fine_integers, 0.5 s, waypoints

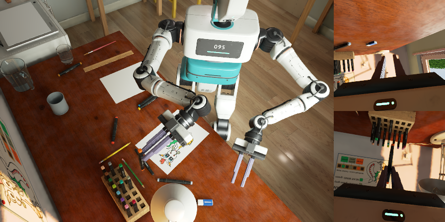R 698 -253 295, 62 -68 -38, 74 67 0, 14. L 676 110 103, 88 -28 -38, 30 95 1, 27. Base. Camera 1115 -142 1133, -59 -5 -81, -11 99 2
69783,-25326,29502,8054,18283,-5446,1372,67579,10992,10294,3081,19380,-1948,2684,0,0,0

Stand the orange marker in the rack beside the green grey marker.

75974,-26074,17038,8140,18213,-5477,0,67587,11022,10290,3081,19393,-1941,2684,-1,-4,2
